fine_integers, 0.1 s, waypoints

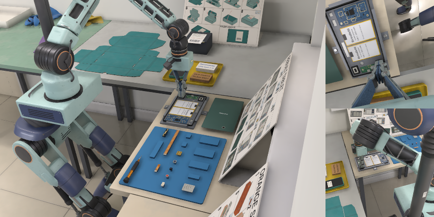R 416 262 811, 0 0 -100, -100 0 0, 0. Base. Camera 889 -959 1642, -35 75 -57, 93 37 -8
41591,26178,81082,-22230,22160,-40,0,0,0,0

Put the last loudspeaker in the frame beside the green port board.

41605,25896,81682,-22257,22164,-40,1400,1,26,1
